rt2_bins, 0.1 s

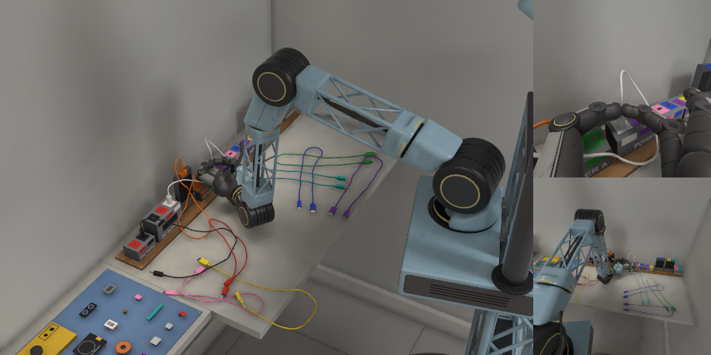R 807 -318 905, 71 -70 0, -70 -71 -5, 0, tips 0 -12 160, 30 106 170, 0 8 162, -30 107 170. Base. Camera 116 1435 2290, 22 -76 -61, -96 -27 -2

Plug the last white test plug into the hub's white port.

0 128 128 129 128 128 128 255 128 128 128 128 128 128 128 128 128 128 128 128 128 128 128
